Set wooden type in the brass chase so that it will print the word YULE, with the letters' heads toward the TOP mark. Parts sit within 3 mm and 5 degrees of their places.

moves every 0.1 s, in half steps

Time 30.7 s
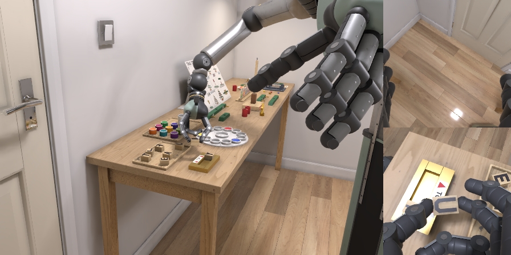C519 R507604530493574433400492502026t500476645i523529646m500519647r477478597e565502601 L526519335429570488484501599126t500576645i523426647m500426647r477426647e564420396

R541502476511538503500
R539502477515536501500
R537504479517536501500
R534506481519534500500
R532510481518530498500
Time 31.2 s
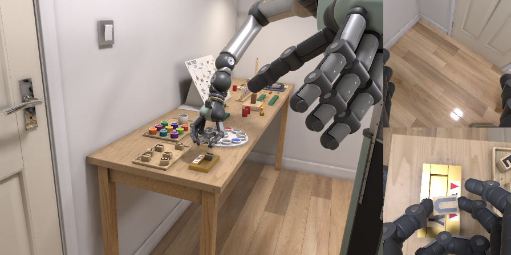C519 R515606525474583451406489533026t500476645i523529646m500519647r477478597e572497605 L526519335429570488484501599126t500576645i523426647m500426647r477426647e564420396

R522516484514522498500
R514520491508512499500
R507514496
hold
hold
hold
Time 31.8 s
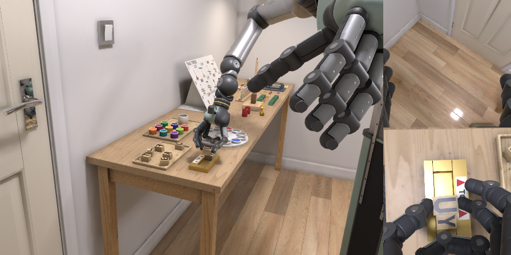C519 R518609523470586458409488540026t500476645i523529646m500519647r477478597e571500604 L526519335429570488484501599126t500576645i523426647m500426647r477426647e564420396

hold
hold
R498500501
hold
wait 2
R504502499502502499500
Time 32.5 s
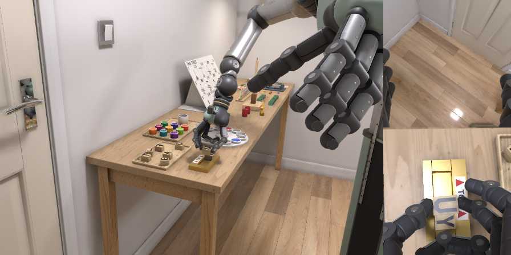C519 R517609523471586458409488539026t500476645i523529646m500519647r477478597e571500604 L526519335429570488484501599126t500576645i523426647m500426647r477426647e564420396

R506506498504504499500
R505508496502504499500
R504510499
R503512501
R503512501
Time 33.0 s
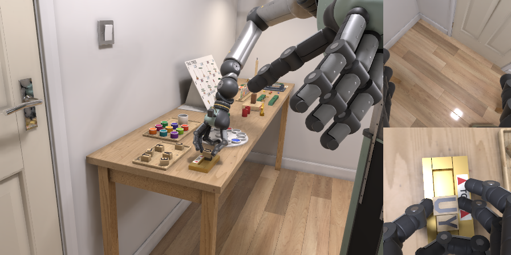C519 R518612523470586460410488541026t500476645i523529646m500519647r477478597e570502603 L526519335429570488484501599126t500576645i523426647m500426647r477426647e564420396

R503510501
R503508503
R503506501
R502504499
R502504499
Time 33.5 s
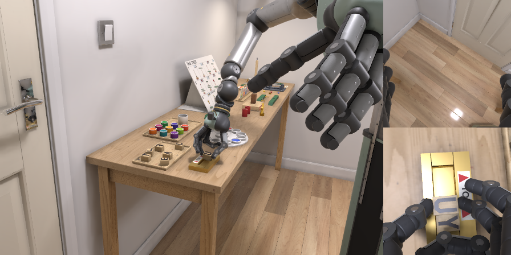C519 R518615524470586460410488541026t500476645i523529646m500519647r477478597e570504603 L526519335429570488484501599126t500576645i523426647m500426647r477426647e564420396

hold
R504502499
R506500498
R504502501496500495500
R503502501492500490500
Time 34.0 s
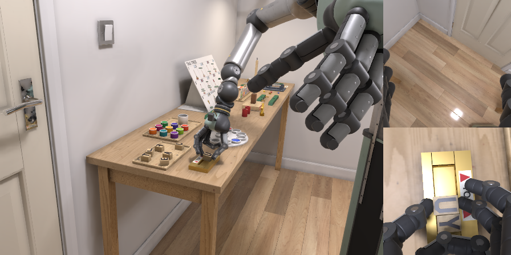C519 R518616524471586459410489542026t500476645i523529646m500519647r477478597e570504603 L526519335429570488484501599126t500576645i523426647m500426647r477426647e564420396

R501504502489500487500t500499500m500498499
R501502502487502487500m500497498
R501502502489500493500
R501500502492500501500m500494497
R503500501t500501500m500492497
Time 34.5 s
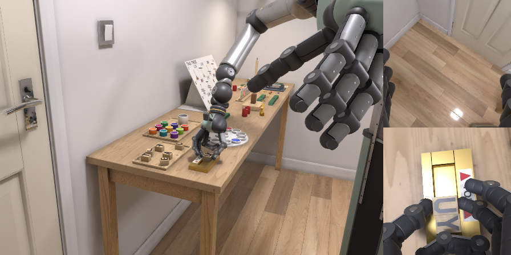C519 R517617524477584451409500542027t500474645i523529646m500519646r477478597e569504603 L526519335429570488484501599126t500576645i523426647m500426647r477426647e564420396

Rt500502500m500492498
hold
hold
Rt500497500m500506499
R504498499t500495499m500505498
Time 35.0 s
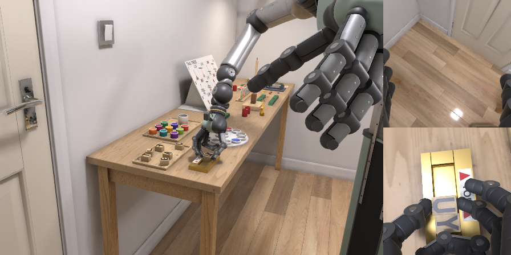C519 R518617525477584450409500542028t500473645i523529646m500519646r477478597e570504603 L526519335429570488484501599126t500576645i523426647m500426647r477426647e564420396

Rt500494499m500505498
Rt500498500m500506500
Rt500501500m500503501
Rt500503500m500501502
hold
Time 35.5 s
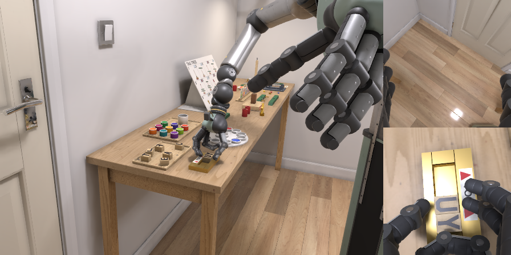C519 R518617525477584450410500543037t500471645i523529646m500526646r477478597e570504603 L526519335429570488484501599126t500576645i523426647m500426647r477426647e564420396

hold
hold
hold
R500480500
R496460499
R474450504500508500500
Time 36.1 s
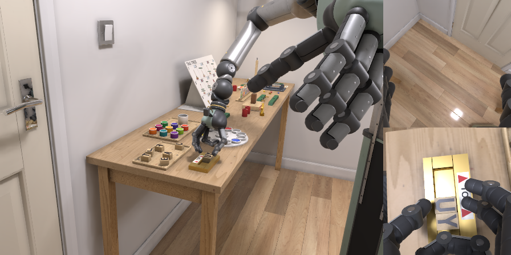C519 R517612525476584451410500543036t500472645i523529646m500525646r477478597e570502604 L526519335429570488484501599126t500576645i523426647m500426647r477426647e564420396

R447450511500516500500
R423464515500526500500
R407484518500532500500e475512487
R407496518500536500500e469518483
R415500515500540500500
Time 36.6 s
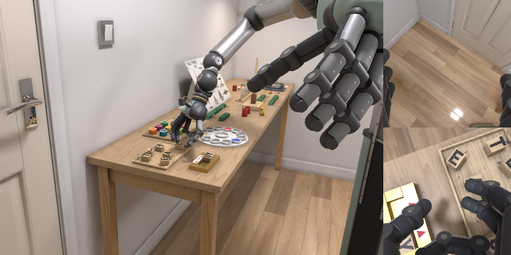C519 R494606530464584458425501566036t500472645i523529646m500525646r477478597e566501602 L525519335429570488484501599126t500576645i523426647m500426647r477426647e564420396

R428502513500542500500
R442502509501540502500
R460500507501532502500
R472500505501526502500
R477500501501522502500e494524489
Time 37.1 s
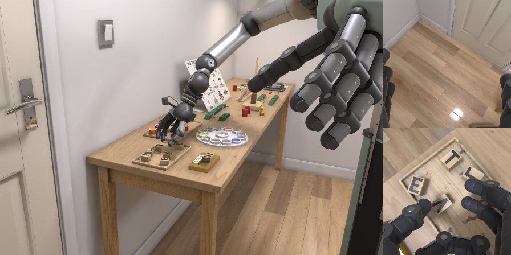C519 R481606532452583471449501586036t500472645i523529646m500525646r477478597e562507599 L526519335429570488484501599126t500576645i523426647m500426647r477426647e564420396

R479500499500520500500e509546489
R479502501502522499500e522568484
R480502504502526499500e527576479
R478500505501528502500e527578472
R472500503501534502500e527588460
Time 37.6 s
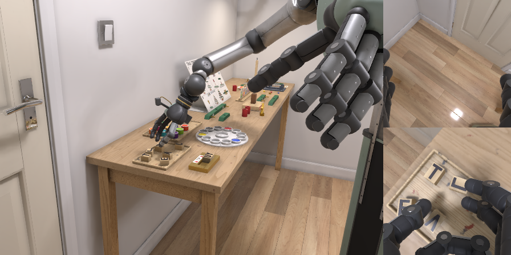C519 R474608533447583483470500596036t500472645i523529646m500525646r477478597e567523594 L526519335429570488484501599126t500576645i523426647m500426647r477426647e564420396

R470502504501540502500e524594446
R470502504501540502500e518586439
R473506502501540502500e509574438
R479506501501532502500e500552449
R487510500502522499500e498536463
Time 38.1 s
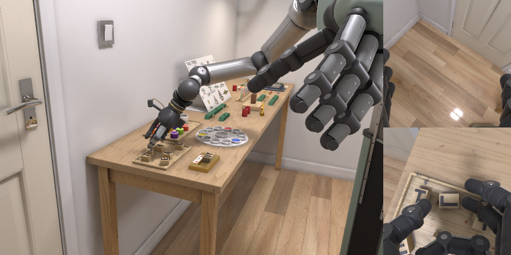C519 R467610535445583502503500600035t500472645i523529646m500525646r477478597e572543580 L526519335429570488484501599126t500576645i523426647m500426647r477426647e564420396

R494506500e498518480
R498500501501504502500
hold
hold
R503504501
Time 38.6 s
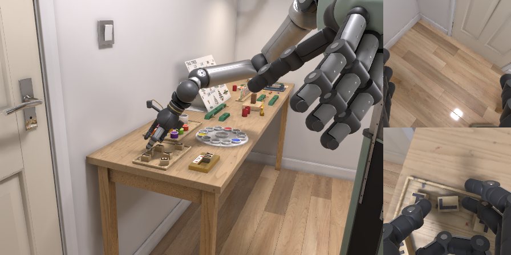C519 R466611535444583504507500600035t500472645i523529646m500525646r477478597e572545578 L526519335429570488484501599126t500576645i523426647m500426647r477426647e564420396

R501512504501502502500e505510490
R501518504e510516486
R502518499e508516485
R501516497e504514486
R502514499e504512486
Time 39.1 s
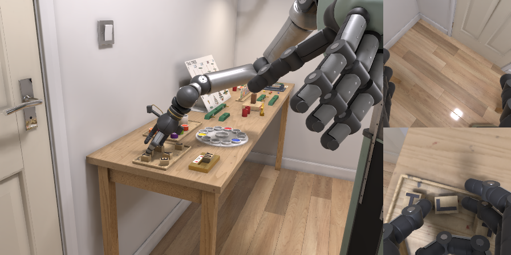C519 R466616536444583504508500600035t500472645i523529646m500525646r477478597e574548575 L526519335429570488484501599126t500576645i523426647m500426647r477426647e564420396

R502512499e506512485
R502510499e504512486
hold
hold
hold
Rt500504500m500493500
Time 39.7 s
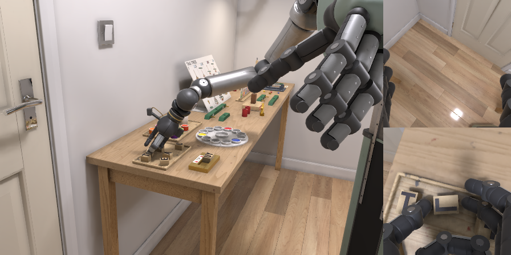C519 R466618536444583504508500600035t500472645i523529646m500525646r477478597e576550574 L526519335429570488484501599126t500576645i523426647m500426647r477426647e564420396

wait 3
Rt500502500m500496500
Rt500503500m500494500
Rt500504500m500492499
Rt500505499
Rt500506499m500491498
Rt500507498m500491496
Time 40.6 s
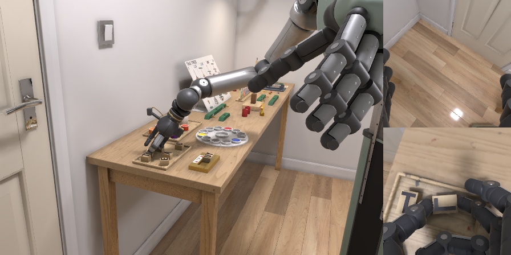C519 R466617536444583504508500600026t500475645i523529646m500518648r477478597e576550574 L526519335429570488484501599126t500576645i523426647m500426647r477426647e564420396

hold
hold
R502480499e505510490
R506460498e515518482
R518448496500492500500e526524477
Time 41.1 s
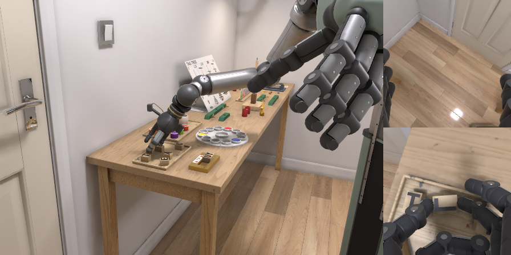C519 R467612535444583504507500600026t500475645i523529646m500519647r477478597e578552572 L526519335429570488484501599126t500576645i523426647m500426647r477426647e564420396

R531446492502482499500e536526474
R544458488504472499500e543526471
R554472484504464499500e543522477
R558484483504458499500e537508496
R558488485506456498500
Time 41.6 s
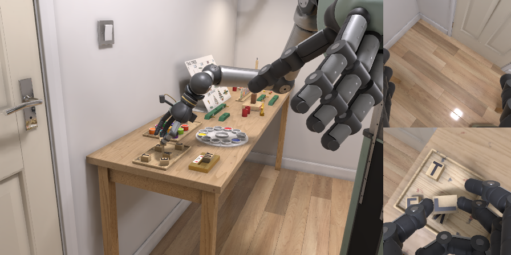C519 R480604531446583489476496597026t500475645i523529646m500519647r477478597e589558568 L526519335429570488484501599126t500576645i523426647m500426647r477426647e564420396

R558492485506456498500
R560496483504458499500
R560498483504458499500
R559500481504456501500
R559500481504456501500
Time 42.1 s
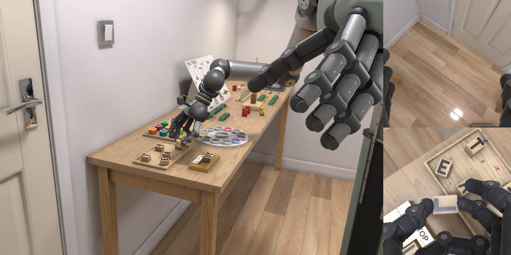C519 R494603526453585475442492581026t500475645i523529646m500519647r477478597e596553576 L526519335429570488484501599126t500576645i523426647m500426647r477426647e564420396

R560500483504458501500e509468541
R559502481504458501500e507466542
R559506481504456501500
R555508482503458501500
R551510483503462501500
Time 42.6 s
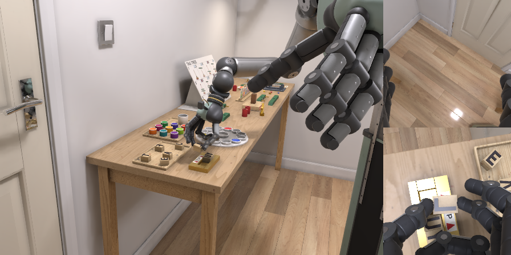C519 R511605520466586461414488549026t500475645i523529646m500519647r477478597e600545585 L526519335429570488484501599126t500576645i523426647m500426647r477426647e564420396

R538518487503474501500
R523522492501486502500
R511516496500492500500
hold
hold
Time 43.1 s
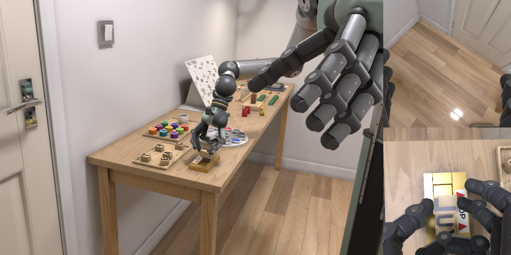C519 R515609519470586458409487539026t500475645i523529646m500519647r477478597e602545585 L526519335429570488484501599126t500576645i523426647m500426647r477426647e564420396

hold
R502508499
R504516499
R504518501
R503514501
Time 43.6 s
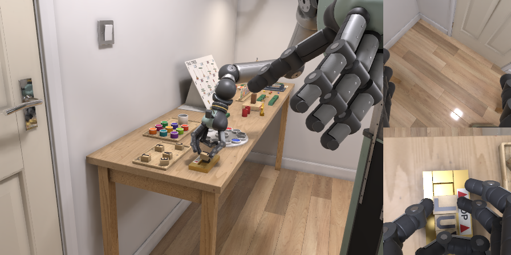C519 R515612519470586458409488539026t500475645i523529646m500519647r477478597e603546584 L526519335429570488484501599126t500576645i523426647m500426647r477426647e564420396

R503512501
R503508503
R503506503
R503506501
R504504499
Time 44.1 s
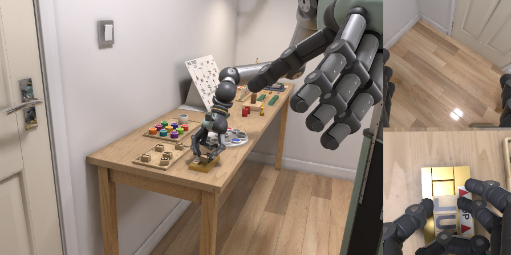C519 R516615519470586458409488539026t500475645i523529646m500519647r477478597e603546584 L526519335429570488484501599126t500576645i523426647m500426647r477426647e564420396

R504504499
R504502499
R504500499
R502500499496502495500
R501502502492502490500
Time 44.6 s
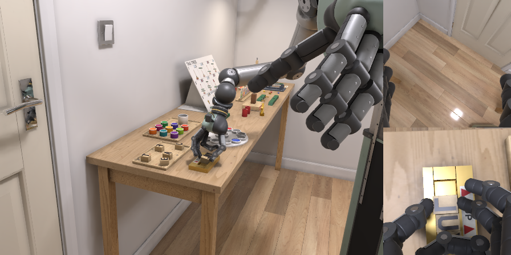C519 R516616519472586457409491541026t500475645i523529646m500519647r477478597e603547583 L526519335429570488484501599126t500576645i523426647m500426647r477426647e564420396

R497504505489500487500
R497504505488500489500
R499504503490500495500
R503502501492500501500t500500499m500499500
R503500501
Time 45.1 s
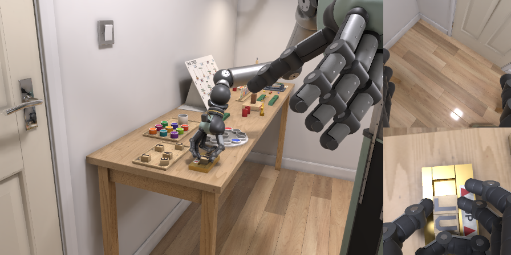C519 R515617520477583449409499541027t500475645i523529646m500519647r477478597e600547583 L526519335429570488484501599126t500576645i523426647m500426647r477426647e564420396

Rm500497499
Rt500502499m500495498
Rt500503500m500494498
Rt500501500m500502499
Rt500499500m500507499
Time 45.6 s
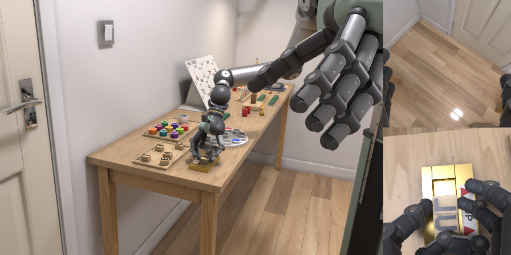C519 R515617520477583449409499541028t500474645i523529646m500520646r477478597e601547583 L526519335429570488484501599126t500576645i523426647m500426647r477426647e564420396

Rt500497499
Rm500507500
Rt500498500m500502501
Rm500499501
Rt500500501
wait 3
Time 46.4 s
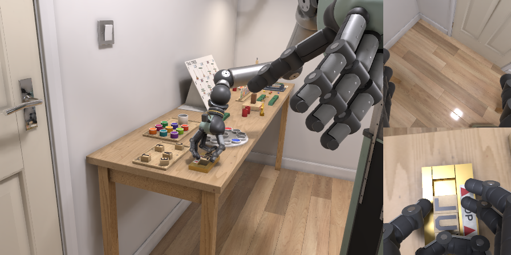C519 R515617520477583449409499541035t500472645i523529646m500525647r477478597e601547583 L526519335429570488484501599126t500576645i523426647m500426647r477426647e564420396

hold
R504496499
R504482499
R502466499500502500500
R496460499500508500500
R489464499502516499500
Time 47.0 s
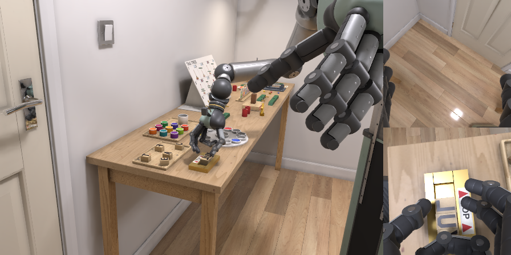C519 R515611520475583450410499543035t500472645i523529646m500524647r477478597e601545585 L526519335429570488484501599126t500576645i523426647m500426647r477426647e564420396

R487472498502530499500
R484478495501542497500
R479484494501556497500
R472488492504566499500
R470492491504574499500
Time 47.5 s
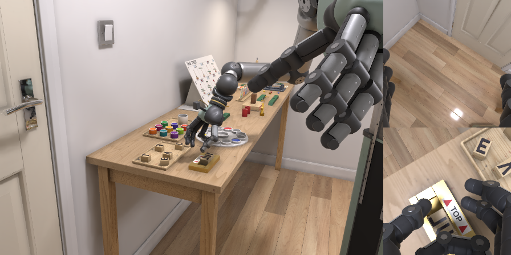C519 R508606519457585469441500581035t500472645i523529646m500524647r477478597e606550579 L526519335429570488484501599126t500576645i523426647m500426647r477426647e564420396

R467494488503580497500
R463496489501584497500
R462498487501584497500e482534445
R464500487501582496500e441510486
R463502489501582496500e401496507
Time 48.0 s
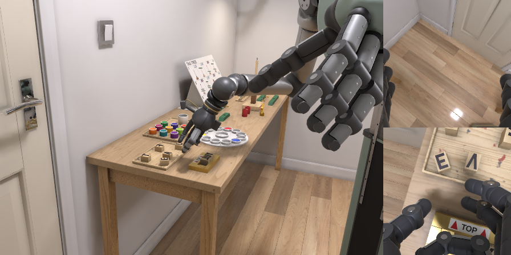C519 R498606516450586507515500599035t500472645i523529646m500524647r477478597e602560564 L526519335429570488484501599126t500576645i523426647m500426647r477426647e563420397

R462504494501584496500e377488505
R462504494501584496500e370488484
R462502494499582498500e372488462
R461502492499580498500e381488446
R463504491497574499500e399488436
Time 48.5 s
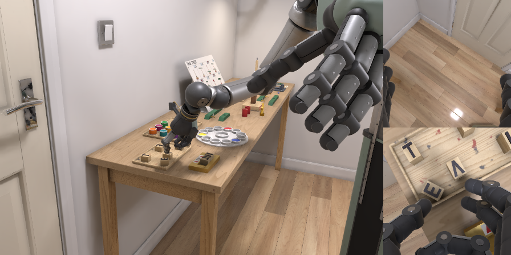C519 R487607516471588538579500561035t500472645i523529646m500524647r477478597e570557558 L526519335429570488484501599126t500576645i523426647m500426647r477426647e563420396

R465504490497568499500e412486432
R473504494497556499500e431486438
R478504497497546499500e447486448
R485510499498532501500e465490457
R491512499500520500500
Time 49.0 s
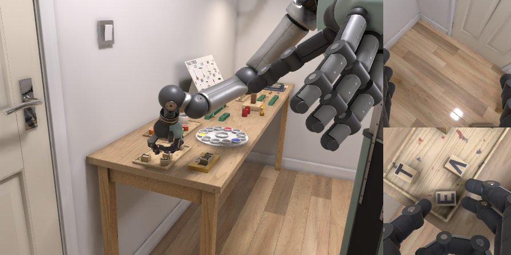C519 R481610514490589544598500522035t500472645i523529646m500524647r477478597e553554544 L526519335429570488484501599126t500576645i523426647m500426647r477426647e564420396

R496506501500510500500
hold
hold
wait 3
R503500501
hold
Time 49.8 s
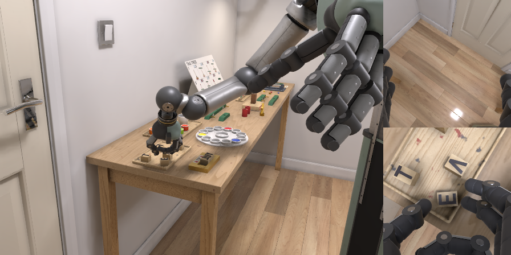C519 R480610514492589545598500519035t500472645i523529646m500524647r477478597e552554542 L526519335429570488484501599126t500576645i523426647m500426647r477426647e564420396

hold
hold
R501506504
R501514508
R502518506
R503518501e499504484
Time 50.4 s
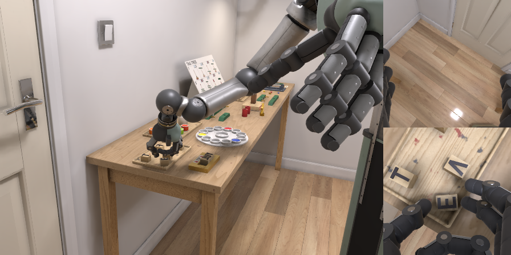C519 R480613516492589545598500519035t500472645i523529646m500524647r477478597e553555541 L526519335429570488484501599126t500576645i523426647m500426647r477426647e564420396

R502518499e496502480
R500514500
R503514501
R503510501
R503506501
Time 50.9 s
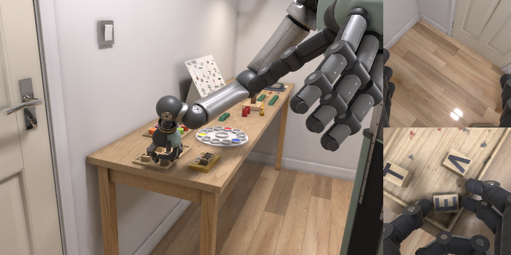C519 R481618515492589545598500519035t500472645i523529646m500524647r477478597e554556538 L526519335429570488484501599126t500576645i523426647m500426647r477426647e564420396

hold
hold
hold
Rt500504500m500493500
hold
Rm500494501
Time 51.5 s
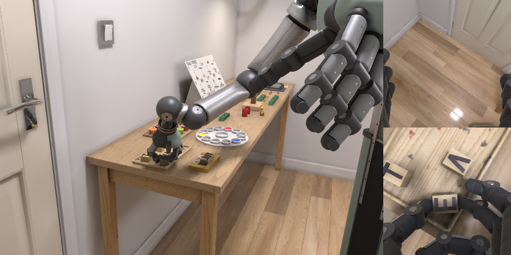C519 R481618515492589545598500519028t500474645i523529646m500520647r477478597e554556538 L526519335429570488484501599126t500576645i523426647m500426647r477426647e564420396

Rm500494500
Rt500503499m500492499
Rt500504499m500491497
Rt500505498
Rt500506498m500495497
Rt500507498m500496498
Rt500508498m500497498
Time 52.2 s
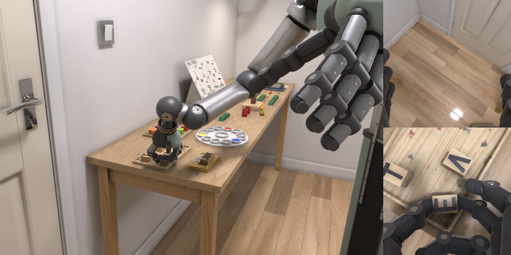C519 R480618516492589545598500519026t500476645i523529646m500519647r477478597e554556538 L526519335429570488484501599126t500576645i523426647m500426647r477426647e564420396

hold
hold
R502478499
R503460501500498500500
R505454503503492503500
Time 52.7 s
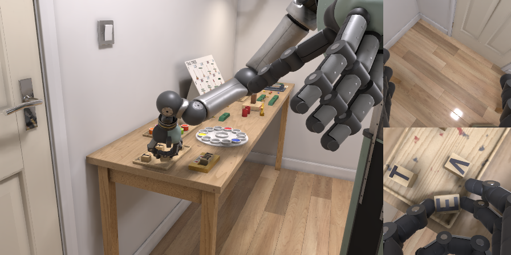C519 R480614515491589545598500520026t500478644i523529646m500521647r477478597e552554540 L526519335429570488484501599126t500576645i523426647m500426647r477426647e564420396

R509456503506484504500
R512464504511472507500
R515476506518460509500
R518484504520450510500
R520488504520444510500
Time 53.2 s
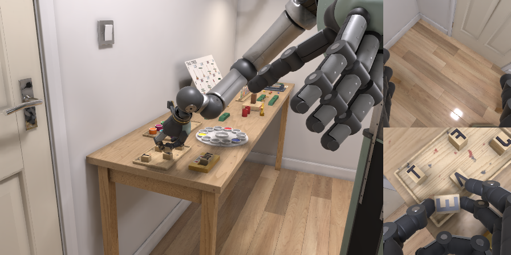C519 R483606516471582550588502548026t500478644i523529646m500521647r477478597e551548555 L526519335429570488484501599126t500576645i523426647m500426647r477426647e564420396

R520492504520442508500
R522496503520440508500e490458554
R523496501519438506500e487454549
R523496501518440503500e489456544
R527498499517440501500
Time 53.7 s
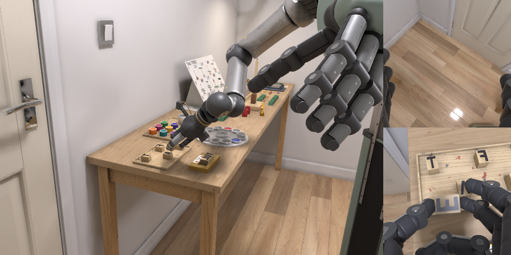C519 R488604516438570536544492590026t500478644i523529646m500521647r477478597e548536570 L526519335429570488484501599126t500576645i523426647m500426647r477426647e564420396

R527498499515438499500
R529498499514438498500
R531498498513440496500
R532498496515438493500e547464565
R534498495514438491500e542452564
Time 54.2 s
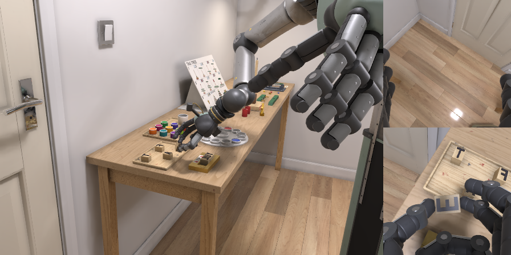C519 R495604515429570507487478597026t500478644i523529646m500521647r477478597e556526585 L526519335429570488484501599126t500576645i523426647m500426647r477426647e564420396

R532498496511440488500e536444558
R535502499512438485500e529440549
R538502500511438482500e519438540
R538502500510442478500e509444528
R538500500511442475500e500452519
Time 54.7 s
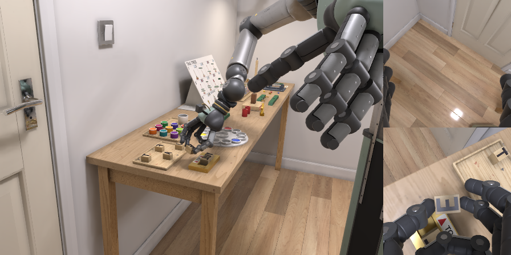C519 R505605513446581478435475572026t500478644i523529646m500521647r477478597e562511597 L526519335429570488484501599126t500576645i523426647m500426647r477426647e564420396

R537502503510444473500
R533506504509454476500
R527508504508462479500
R519514500505474484500
R511518501503486489500
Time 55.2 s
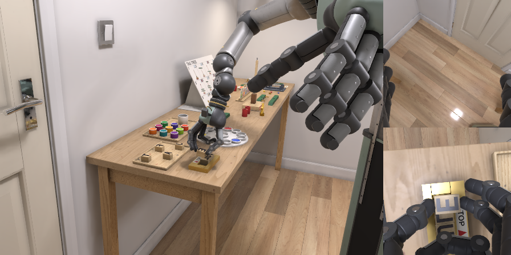C519 R513608514471591469410486542026t500478644i523529646m500521647r477478597e561506598 L526519335429570488484501599126t500576645i523426647m500426647r477426647e564420396

R504512501503494495500
R502504499
hold
R502498499500500500500
hold
R503502495499500504500
